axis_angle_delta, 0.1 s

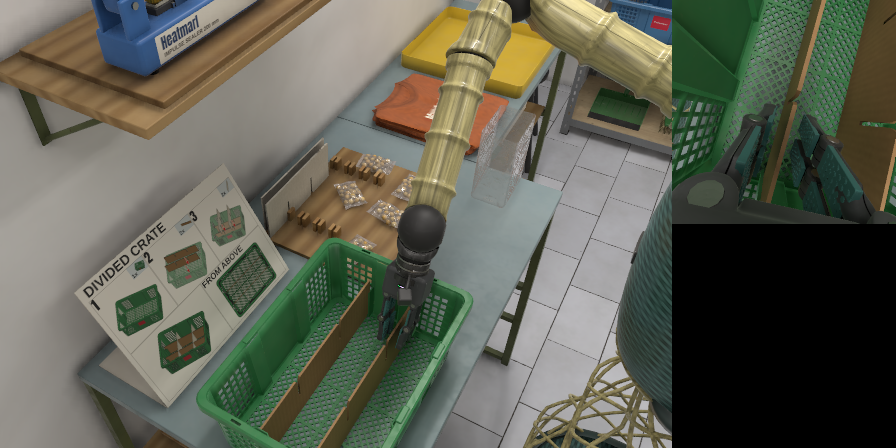R 542 201 104, 0 35 -94, 100 1 0, 28. Camera 234 889 1134, 39 -60 -70, -85 -52 -2

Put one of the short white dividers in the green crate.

position: -0.1 -0.1 0.8; rotation: -0.98 -0.20 0.07 0.1
